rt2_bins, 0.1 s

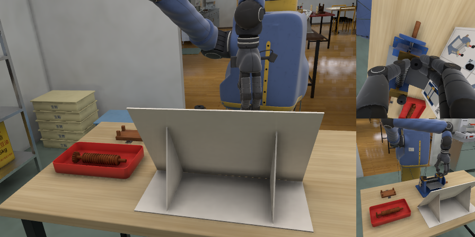R 738 105 174, 1 1 -100, 89 46 1, 20, tips 0 -23 176, 15 19 177, -15 20 178. Camera 1589 312 492, -82 -43 -38, -44 89 -7

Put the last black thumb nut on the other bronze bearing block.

0 128 128 128 128 128 98 246 128 128 128 128 128 128 128 128 128
